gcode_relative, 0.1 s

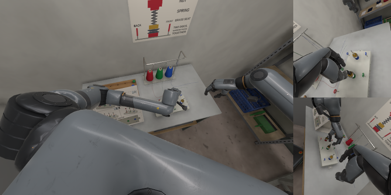R 531 -229 222, -1 0 -100, 15 99 -1, 21, tips 17 20 123, 26 72 125, 6 44 75, -13 40 67. L 468 -36 123, 1 -1 -100, -98 18 -1, 17, tips 17 -30 124, 25 -63 124, 6 -64 124, -13 -40 66. Base. Head 22 62. Camera 110 23 741, 44 17 -88, 37 -93 0

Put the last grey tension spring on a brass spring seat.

T1 G91 G1 X0.0 Y0.0 Z0.0 A0.0 B0.0 C0.0 S20.9
T2 G91 G1 X1.3 Y14.1 Z11.3 A-0.5 B1.1 C-3.6 S17.0
